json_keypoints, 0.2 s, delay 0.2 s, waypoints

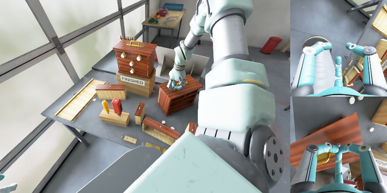R 390 -549 995, 0 0 -100, 92 38 0, 0, tips 0 -9 132, 7 4 132, -7 4 132. L 405 269 1050, 28 -14 -95, 95 -8 29, 43, tips 0 30 147, 26 -15 147, -26 -15 147. Base. Head -40 47. Camera 86 -52 1511, 52 -44 -73, -64 -77 0
{"right": {"points": [390.0, -549.9, 1115.4, 380.5, -553.2, 995.4, 399.4, -545.4, 995.4], "thumb": [0.0, -8.7, 132.2], "index": [7.1, 4.2, 132.4], "middle": [-6.7, 4.0, 131.8]}, "left": {"points": [371.5, 285.4, 1163.9, 435.1, 266.1, 1059.1, 374.7, 271.0, 1040.7], "thumb": [0.0, 29.6, 146.7], "index": [25.7, -14.7, 146.5], "middle": [-25.8, -14.7, 146.7]}, "base": [0.0, 0.0, 0.000], "head": [-0.698, 0.820]}

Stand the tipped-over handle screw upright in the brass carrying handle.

{"right": {"points": [394.2, -556.1, 1115.5, 384.3, -557.2, 995.5, 404.0, -553.8, 995.5], "thumb": [0.0, -6.4, 130.9], "index": [4.5, 2.6, 130.4], "middle": [-3.5, 2.4, 129.6]}, "left": {"points": [370.9, 285.3, 1163.9, 435.1, 266.0, 1059.4, 374.4, 271.0, 1040.6], "thumb": [0.0, 29.3, 146.4], "index": [26.6, -15.8, 146.5], "middle": [-26.3, -15.2, 146.4]}, "base": [-0.5, -0.1, -0.001], "head": [-0.696, 0.820]}
